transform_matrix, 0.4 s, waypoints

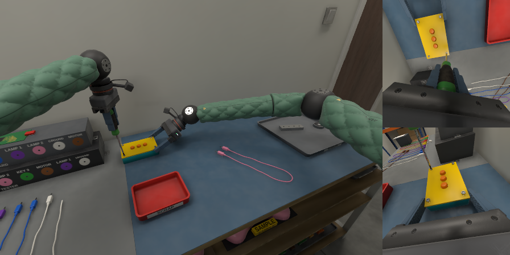R 912 23 32, 14 87 -47, 99 -15 0, 100. L 897 164 180, 0 0 -100, -85 53 0, 29. Base. Camera 267 210 487, 74 -44 -51, -53 -85 -4
right matrix: 0.075 0.988 0.135 0.912 0.464 -0.155 0.872 0.023 0.883 -0.003 -0.470 0.032; gripper: 0.100
left matrix: -0.532 -0.847 0.000 0.897 -0.847 0.532 -0.005 0.164 0.004 -0.002 -1.000 0.180; gripper: 0.029
base: 0.000 0.000 0.000

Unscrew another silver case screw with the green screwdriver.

right matrix: 0.076 0.988 0.135 0.912 0.463 -0.155 0.873 0.024 0.883 -0.004 -0.469 0.032; gripper: 0.088
left matrix: 0.285 -0.959 -0.002 0.893 -0.959 -0.285 -0.001 0.165 0.000 0.003 -1.000 0.178; gripper: 0.010
